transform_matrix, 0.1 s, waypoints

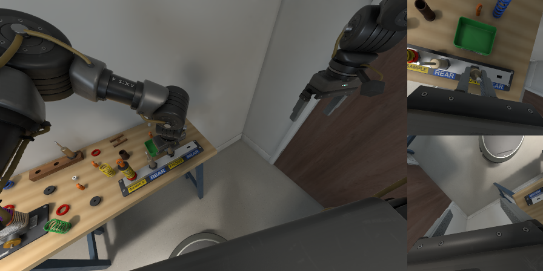R 375 -416 304, 0 0 -100, 0 100 0, 110. L 513 38 103, 36 16 -92, 40 -92 0, 23. Base. Camera 126 -19 583, 64 -16 -75, -23 -97 0
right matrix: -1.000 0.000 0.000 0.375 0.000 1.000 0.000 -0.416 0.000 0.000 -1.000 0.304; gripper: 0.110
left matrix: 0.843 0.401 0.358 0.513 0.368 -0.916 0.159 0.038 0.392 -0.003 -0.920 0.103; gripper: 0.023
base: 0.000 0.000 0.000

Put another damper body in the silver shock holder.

left matrix: 0.844 0.402 0.354 0.514 0.373 -0.916 0.151 0.038 0.385 0.004 -0.923 0.096; gripper: 0.000
